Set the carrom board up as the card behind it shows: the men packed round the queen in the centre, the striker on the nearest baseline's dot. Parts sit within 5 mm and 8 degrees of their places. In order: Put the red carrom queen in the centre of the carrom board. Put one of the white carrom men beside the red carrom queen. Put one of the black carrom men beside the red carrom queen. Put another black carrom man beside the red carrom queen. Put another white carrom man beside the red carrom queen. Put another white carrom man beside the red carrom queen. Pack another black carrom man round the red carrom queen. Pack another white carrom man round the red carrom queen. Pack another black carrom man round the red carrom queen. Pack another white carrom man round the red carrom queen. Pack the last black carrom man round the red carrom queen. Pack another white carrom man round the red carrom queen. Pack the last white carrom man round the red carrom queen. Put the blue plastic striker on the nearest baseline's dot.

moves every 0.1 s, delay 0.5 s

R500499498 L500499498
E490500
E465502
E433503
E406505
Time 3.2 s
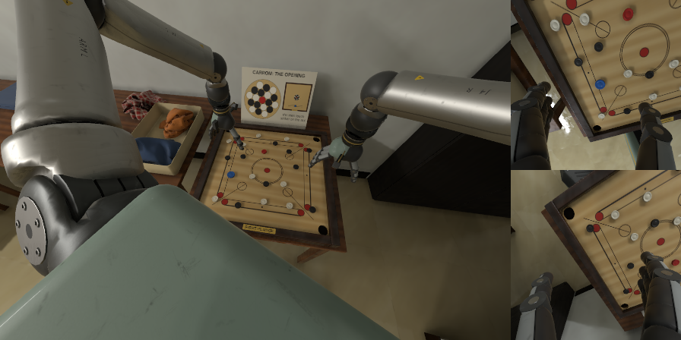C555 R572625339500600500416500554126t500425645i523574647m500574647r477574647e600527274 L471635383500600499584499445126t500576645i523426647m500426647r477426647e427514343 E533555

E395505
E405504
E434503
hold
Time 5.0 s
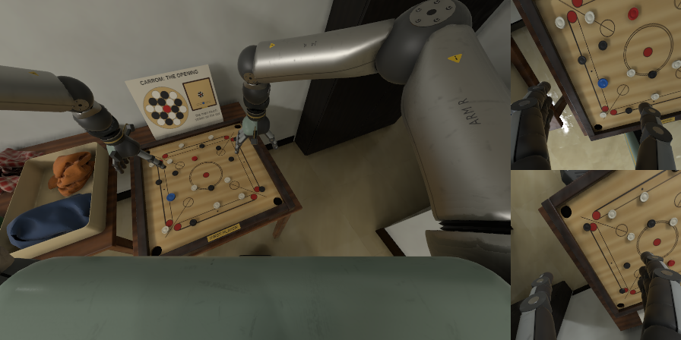C556 R502624361500600501400500500126t500425645i523574647m500574647r477574647e560527323 L394634343501600500600499500126t500576645i523426647m500426647r477426647e378514286 E500557

B533509563
B529507556
B522505544
B516504531
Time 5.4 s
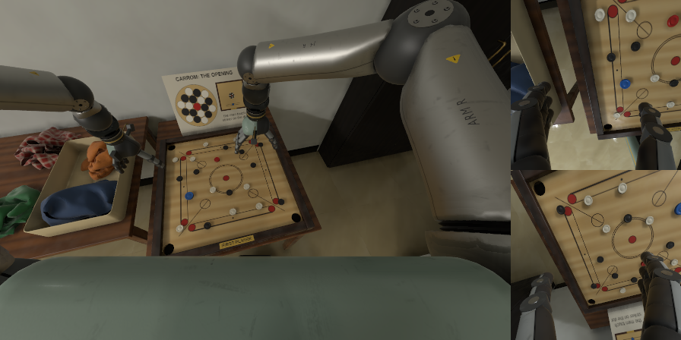C557 R502625360500600500400500500126t500425645i523574647m500574647r477574647e560527321 L394635342501600499600499500126t500576645i523426647m500426647r477426647e379514284 E500557

B507502513
hold
hold
hold
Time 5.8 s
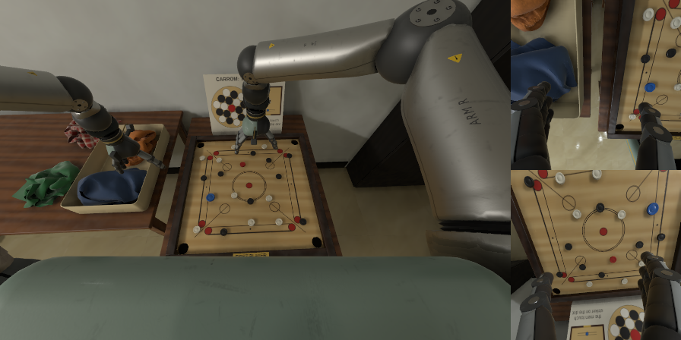C557 R503625359500600500400500500126t500425645i523574647m500574647r477574647e562527321 L395635341501600499600499500126t500576645i523426647m500426647r477426647e380514283 E500557

hold
hold
hold
hold
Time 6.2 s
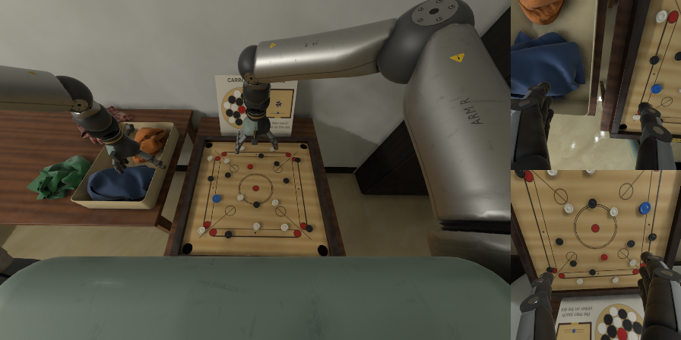C557 R503624360500600500400500500126t500425645i523574647m500574647r477574647e562527322 L394634342501600500600499500126t500576645i523426647m500426647r477426647e379514284 E500557

hold
hold
hold
R501501499
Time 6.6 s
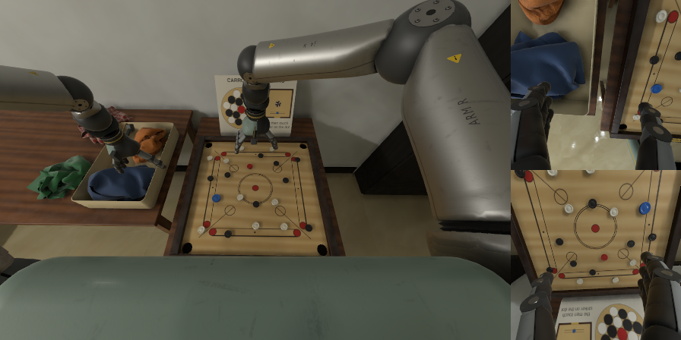C557 R502625360500600500400500500126t500425645i523574647m500574647r477574647e561527321 L394635342501600499600499500126t500576645i523426647m500426647r477426647e379514284 E500557

R501505499e497506500 L501498499e502503501
R501508499e497511500 Le502505499
R501511498e498514500 Le501507497
R501514499e498517500 Le501509497
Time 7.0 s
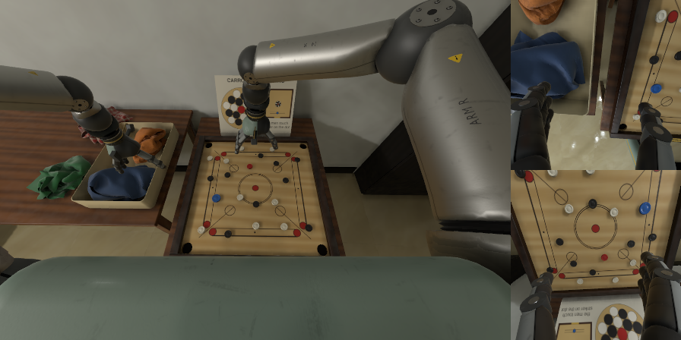C557 R502625360500600500400500500126t500425645i523574647m500574647r477574647e561527322 L394634342501600500600499500126t500576645i523426647m500426647r477426647e379514284 E500557

R501516499e498519500 Le502510496
R501518499e498520500 Le503510496
R501518499e498520500 Le503510496
R501517499e498520500 Le503511496
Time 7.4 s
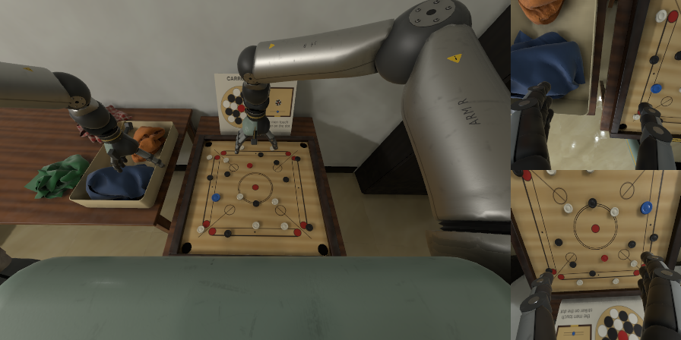C557 R502625360500600500400500500126t500425645i523574647m500574647r477574647e561527322 L394631342501600500600499500126t500576645i523426647m500426647r477426647e379512283 E500557

R501516498e498519500 Le503511497
R501514498e498516500 L501499499e503509498
R501512499e498513501 Le503507500
R501508499e498510501 L501500499e502506501
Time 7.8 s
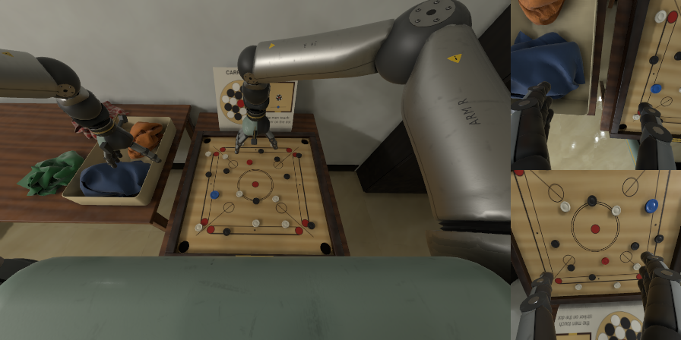C557 R502625360500600500400500500126t500425645i523574647m500574647r477574647e561527322 L394622342501600500600499500126t500576645i523426647m500426647r477426647e379508279 E500557

R501504499
hold
hold
hold
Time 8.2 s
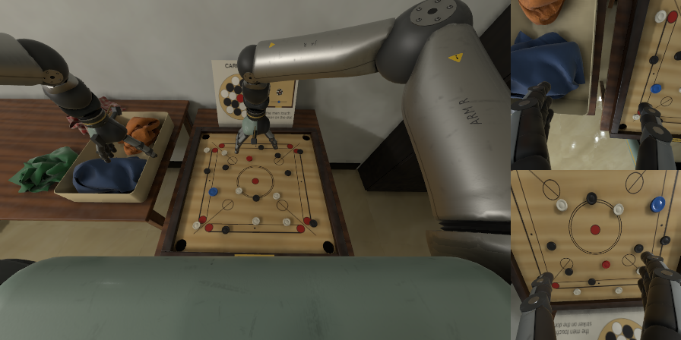C557 R502625360500600500400500500126t500425645i523574647m500574647r477574647e561527322 L394616342501600500600499500126t500576645i523426647m500426647r477426647e380505277 E500557

hold
Li500495498r500495498
Li500487494r500487494
Li500481490r500481490
Li500485491r500485491
